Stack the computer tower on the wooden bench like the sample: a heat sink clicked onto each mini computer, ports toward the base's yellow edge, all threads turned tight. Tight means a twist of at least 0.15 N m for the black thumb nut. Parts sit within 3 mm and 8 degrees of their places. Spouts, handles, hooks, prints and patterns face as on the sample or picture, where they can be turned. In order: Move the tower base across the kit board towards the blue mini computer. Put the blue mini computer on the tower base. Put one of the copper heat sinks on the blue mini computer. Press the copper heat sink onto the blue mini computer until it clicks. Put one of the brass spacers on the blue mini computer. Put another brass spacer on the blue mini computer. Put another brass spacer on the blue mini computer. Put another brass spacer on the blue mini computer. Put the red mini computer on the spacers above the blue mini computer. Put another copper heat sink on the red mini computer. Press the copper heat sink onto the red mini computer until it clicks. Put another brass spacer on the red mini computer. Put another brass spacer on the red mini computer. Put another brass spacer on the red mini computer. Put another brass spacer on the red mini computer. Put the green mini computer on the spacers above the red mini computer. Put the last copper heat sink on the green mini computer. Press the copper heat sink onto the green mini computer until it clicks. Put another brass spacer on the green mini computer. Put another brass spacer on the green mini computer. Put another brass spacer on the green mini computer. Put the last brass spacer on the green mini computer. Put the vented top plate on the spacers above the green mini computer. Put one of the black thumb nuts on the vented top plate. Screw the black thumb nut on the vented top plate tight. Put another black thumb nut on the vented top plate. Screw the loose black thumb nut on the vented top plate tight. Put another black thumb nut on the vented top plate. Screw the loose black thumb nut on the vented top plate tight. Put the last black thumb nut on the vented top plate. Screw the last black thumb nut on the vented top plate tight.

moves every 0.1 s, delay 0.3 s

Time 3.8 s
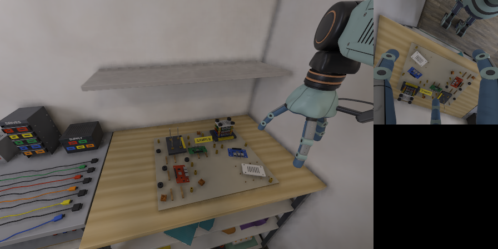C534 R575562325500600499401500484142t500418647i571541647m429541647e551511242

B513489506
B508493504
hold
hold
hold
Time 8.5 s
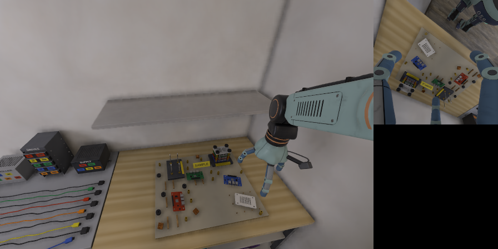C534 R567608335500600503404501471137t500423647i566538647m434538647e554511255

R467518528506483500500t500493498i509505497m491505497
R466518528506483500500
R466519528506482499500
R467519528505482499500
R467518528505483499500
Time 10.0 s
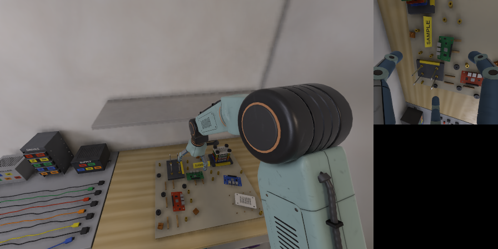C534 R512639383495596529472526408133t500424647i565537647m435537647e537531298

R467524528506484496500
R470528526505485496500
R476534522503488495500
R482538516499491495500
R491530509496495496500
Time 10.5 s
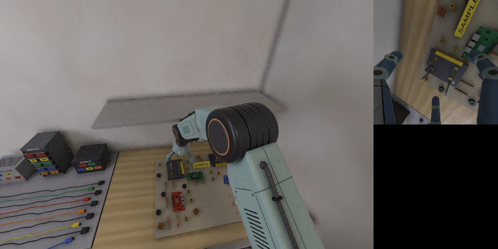C534 R495650397492593536500536407133t500424647i565537647m435537647e528543308

R497517504495499497500
R500506501497500499500
hold
hold
hold
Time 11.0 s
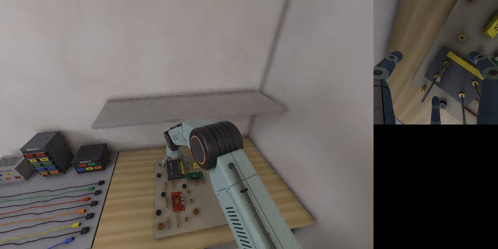C534 R487666404495595531516531406133t500424647i565537647m435537647e521560318

R500508501
R499516501
R499518501
R499515501
R500509500
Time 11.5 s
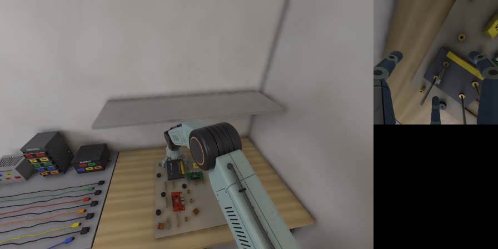C534 R487667404495595531516531406133t500424647i565537647m435537647e521561319

hold
hold
Ri501501500m500501500
Rt500506500i495498500m505498500
R500500500t500512500i490495500m510495500
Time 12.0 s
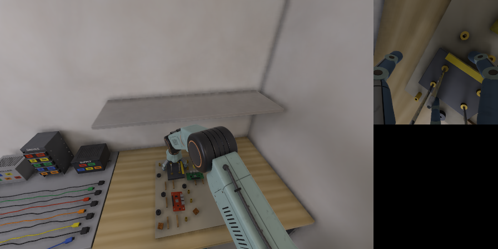C534 R487673405495595531516531406133t500424647i565536647m435537647e520565320

R500499500t500511500m510495500
Rt500508500i490495500m510495500
Rt500505500i490495500m510495500
Rt500504500i496498500m499501500
Rt500505499i501501500
R500500501t500507499
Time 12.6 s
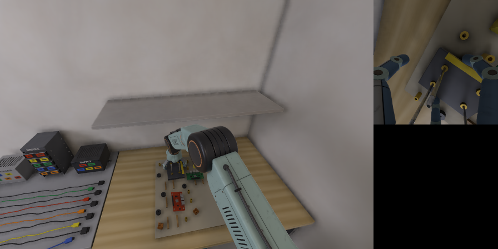C534 R487673404495595531516531406108t500438647i554531647m445531647e520564320

Rt500508500
Rt500498500i496498500m504498500
Rt500507500i481489500m519489500
Rt500520498i464480495m536479496
R500500500t500532494i453474488m547473489
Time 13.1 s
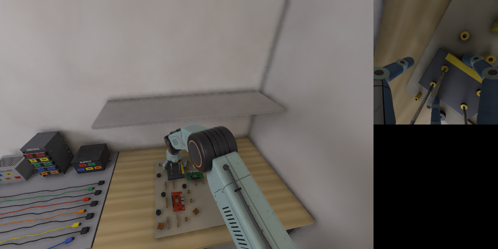C534 R487673405495595531516531406105t500446647i554531647m444532647e520565320

R500499501500500500500t500523494m547476489
R499498503t500485502i492500500m510498500
Rt500476505i491502499m511501499
Ri489503499m513501499
Ri487500499m516499499
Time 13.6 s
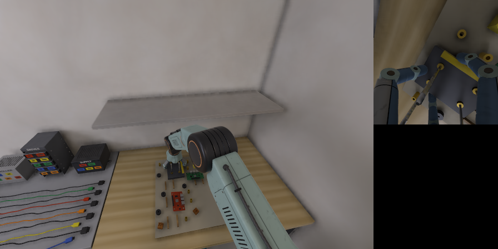C534 R487674404495595530516530406079t500470643i552520647m446521647e520565320

Ri485500499m518498499
Ri483499499m520498499
Ri481499499m521498498
Ri478498499m523498498
Ri477498498m525497497
Ri475498498m526497497
Ri473497498m528497497
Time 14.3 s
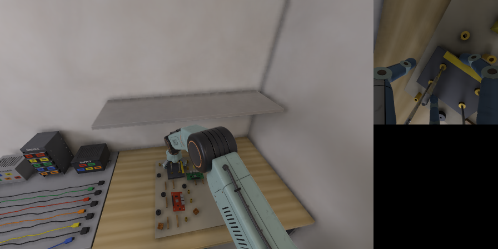C534 R487674405495595531516531406096t500450647i553526646m447526646e520565320

Ri471497497m530496496
Ri469497497m531496496
Ri467496496m533495496
Ri466496496m535495495
Ri464495495m536495495
Ri462495494m538494494
Ri460495493m539494493
Ri459494493m541493493
Ri457494492m542493492
Ri456493491m544492491
Ri454493491m545492491
Ri453492490m547492490
Ri452492490m548491490
Ri450492489m549491489
Ri449492489m550491489
Ri448492488m551491488
hold
Ri448492488m552492488
Ri447493488
Rt500507500
Rt500520501
Rt500515503
Rt500515502
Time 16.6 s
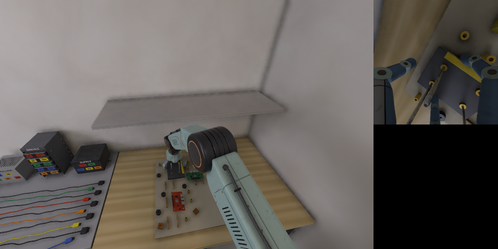C534 R487673405495595531516531406095t500452647i552528646m448528646e520565320

Rt500518500
Rt500520497
hold
Rt500513496i448491487
hold
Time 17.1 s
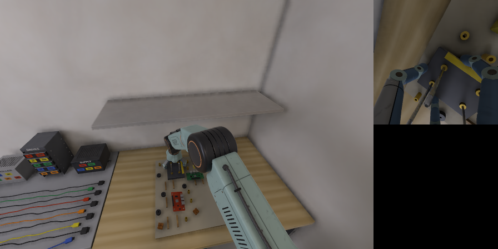C534 R487673405495595531516531406078t500478649i552528646m447528646e520565320

hold
R501489499499501500500t500510496
R504478497499502500500t500515494
R513470490499508501500t500519491i448488487
R524469481497514501500t500521489
R534474473494520500500t500522487
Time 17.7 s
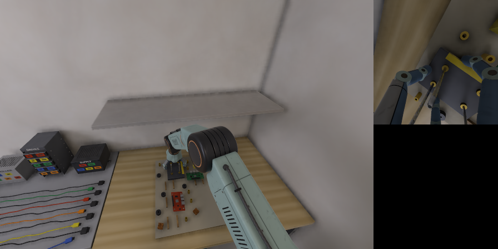C534 R488672404496595530515531406077t500484649i552532646m447532647e521562318

R539483470494524500500t500523486m552483487
R541491468495525500500
R541496468495525500500
R542496468495526499500
R541496468496526499500
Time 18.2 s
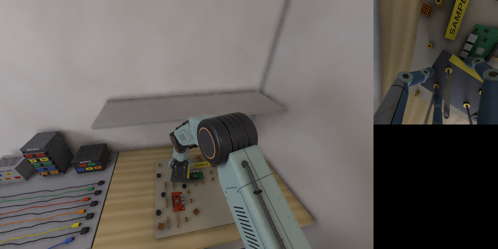C534 R503662392504596528483528406077t500489646i552537646m448538646e528546311

R541496468497526499500
R541497468498526499500
R542497468499526499500
R542498468499525499500
R539501470499524499500
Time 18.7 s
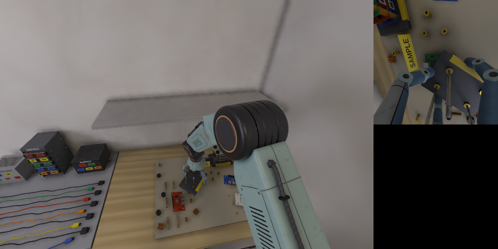C534 R526662375517596521441527424077t500489646i552538646m448538646e535537305

R533505474500521499500
R523510482500515499500
R511511490499508500500
R503507496
R501500498
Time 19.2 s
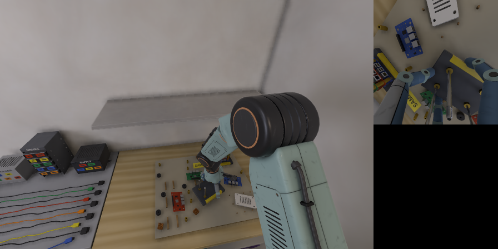C534 R545665360528595515417532454077t500489646i552538646m448538646e540534302

hold
hold
hold
hold
R499496498
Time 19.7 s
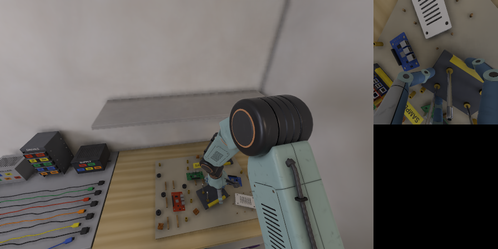C534 R549669358531594513415534460078t500490646i552538646m447539646e540536305

R499496497
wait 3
R500497499
R501498499
R502500499499500503500
R502500499
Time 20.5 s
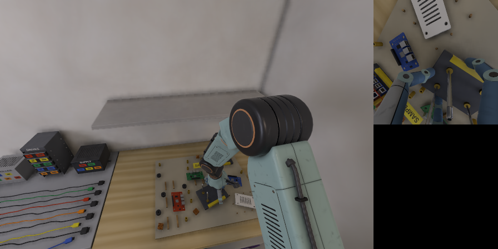C534 R549669358531594513415534460078t500490646i552538646m447539646e540536305

R502500499498500504500
R502501500
R502501500
R501501500
R501502499
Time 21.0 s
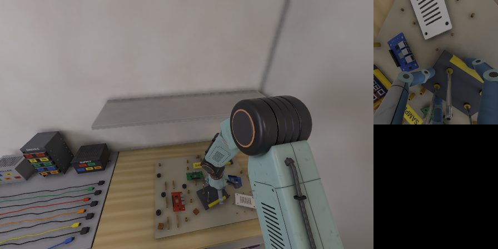C534 R550671358529595513414532460078t500490646i552539646m447539646e541537306

R500503499
R500496499t500484509i448485487m552484487
Ri448487487m552486488
hold
Rt500494503
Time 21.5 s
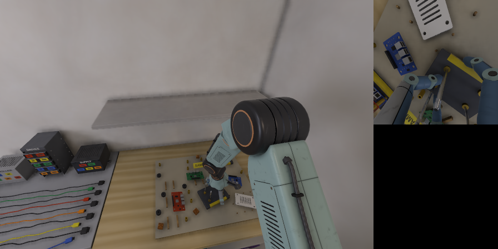C534 R550673358528595512414530460072t500508635i552533646m447533646e542538307

hold
hold
Ri450486488m551485489
R500501499500500500500i476491499m523490499
Ri500501500m500501500
Rt500498500i502502500m498502500
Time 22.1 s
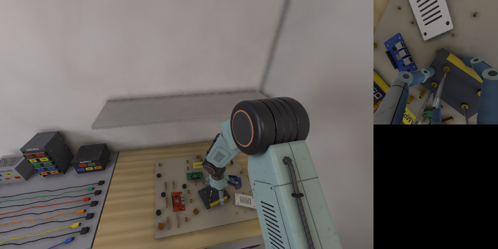C534 R550673358528595512414531460075t500488647i552533646m447533646e541538307

Rt500496500i503504500m497504500
R500500500500501501500t500481500i510506500m491507500
R500499500t500464500i517509499m482510499
R500498500t500453502i514506500m486506500
Rt500457499i507502500m494502500
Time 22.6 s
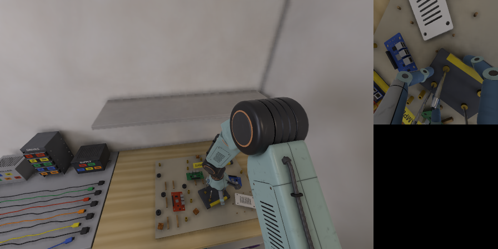C534 R550673358528595512414531460082t500485647i555535647m443534647e541538308

hold
Rt500487497m501499500
Rt500496499
hold
hold
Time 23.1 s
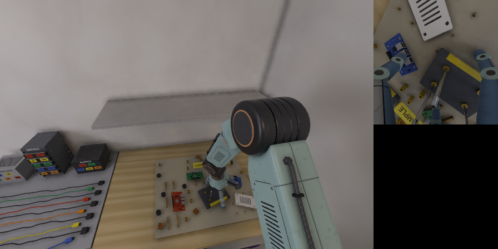C534 R550672358528595512413530461142t500429647i571542646m428542646e541538307

R501500501i498498500m501499500
Ri496497500m504497500
R500499501i495497500m505497500
hold
hold
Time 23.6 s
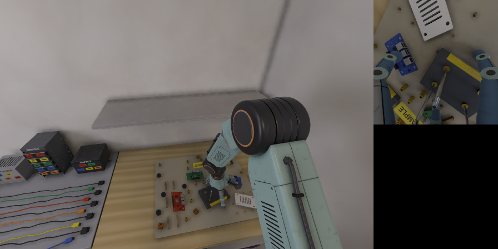C534 R551672358528595512413530461140t500425646i569540647m431540647e542538307

R500489500t500510500i491495500m509495500
R500475500t500511500i490494500m511494500
R500462499t500509500i491494500m510494500
R500454500t500505500i491494500m510494500
R501451501500503501500t500504500i490494500m510494500
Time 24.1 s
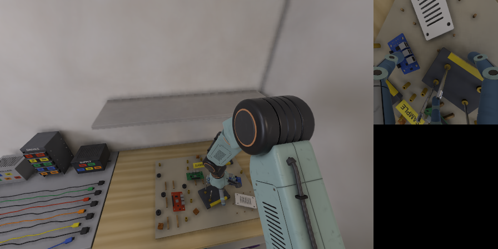C534 R550667359528595512413531461119t500433647i559534647m441534647e542534304

R502455502501507502500t500505500i490495500m510494500
R504470503503513503500t500507500i490495500m510494500
R506483504504519505500t500508500i490494500m510494500
R508494505504522506500t500509500i490494500m510494500
R509498506504526506500t500509500i490494500m510494500
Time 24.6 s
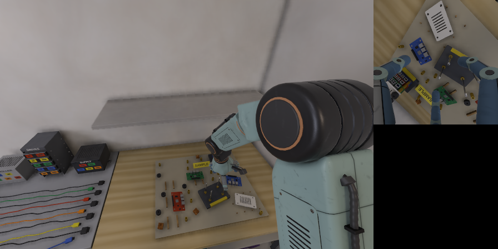C534 R551644359526596512409529471091t500442647i545526647m456525647e546524290

R511500508505534507500t500508500i489494500m511494500
R513500509506541509500t500511500i489494500m511494500
R514500509506544510500t500512500i490494500m509495500
R515500510505545509500t500512500i495497500m505497500
R515500510504546509500t500512500i496498500m503498500
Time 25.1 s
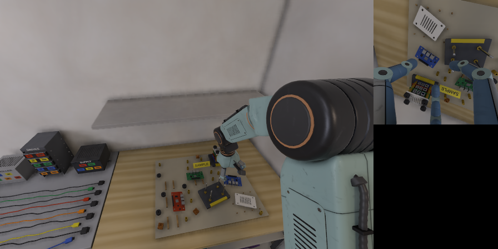C534 R557642363519598508406516530058t500456647i529517647m471516647e550524292

R514500509503546509500t500503499i494497498m506497498
R514500509502545508500t500512496i482489492m518490492
R513500508500541506500t500504499i496497499m504498499
R510501507500533505500t500513496i489493494m511493494
R508504506500526504500t500499502i510506504m490505504
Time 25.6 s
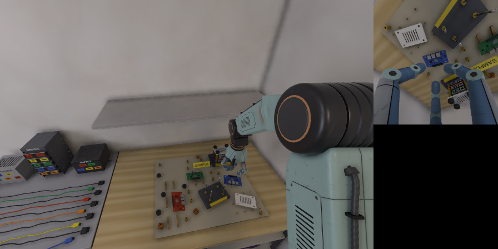C534 R564642368507600503462500593030t500471645i517510645m483510644e556527296

R507513505499523503500
R507524504499520503500
R504537503500512502500
R501544501
R500537500500501500500
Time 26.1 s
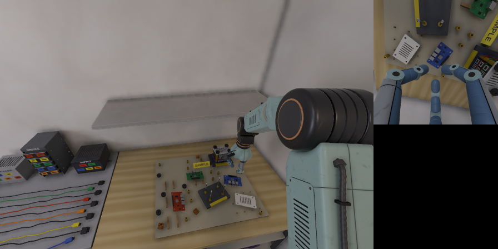C534 R569648371501600500513500599033t500475646i521512646m479512646e559532303

R500525500
R500513500
R500504499
hold
hold
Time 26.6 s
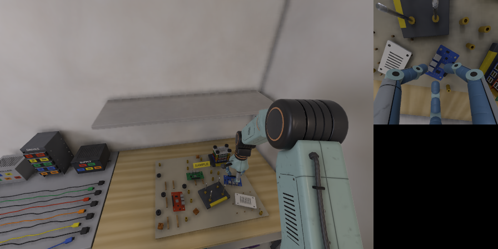C534 R569665371500600499517501598036t500474646i523513647m477513646e561540311

R499511500
R499521499501499500500
R499523499
R499520499
R500511500
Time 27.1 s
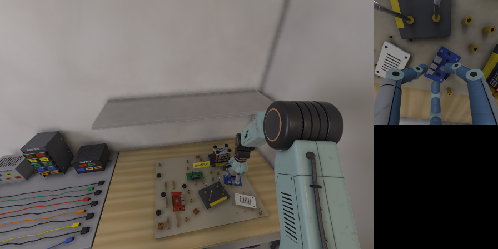C534 R569670371500600500517500599036t500474646i523513647m477513646e561542313

hold
R500500500
hold
Rt500505500i495497500m505498500
Rt500501499i498499499m502499499
Rt500505498i493496497m507497497
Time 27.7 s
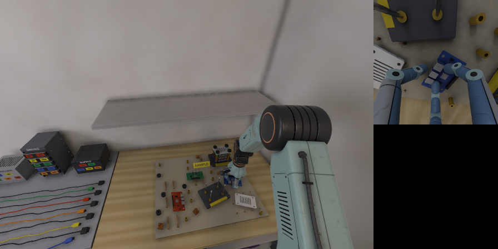C534 R569675370500600501516499599036t500474646i523513647m477513646e561545315

Rt500504500i495498500m504498500
Rt500505501i497499501m502499501
Rt500502501i498499501m501499501
Rt500497500i497498500m503498500
Rt500497500m503498500
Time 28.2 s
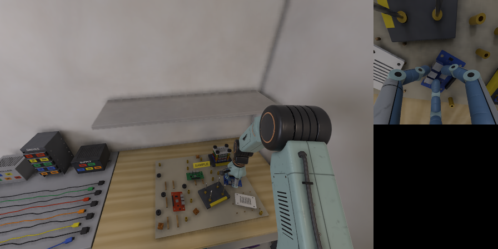C534 R569675370500600501516499599024t500480646i517510646m483510646e561545315

Rt500503499i497498498m502498499
Rt500508498i494496497m505497497
Rt500511497i491494495m509495495
hold
R500498500m507494496
R500487500t500509496
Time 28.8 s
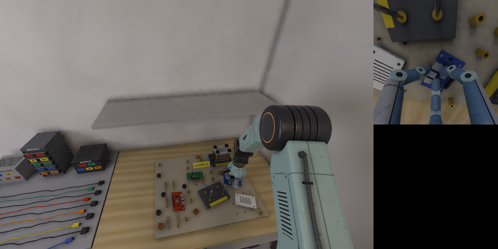C534 R569675370500600501516499599018t500481646i513509645m486509645e561545315

R499475499i493493496m504495497
R497461497500498499500
R494452495500496499500
R487450491499492500500
R481455486498488500500
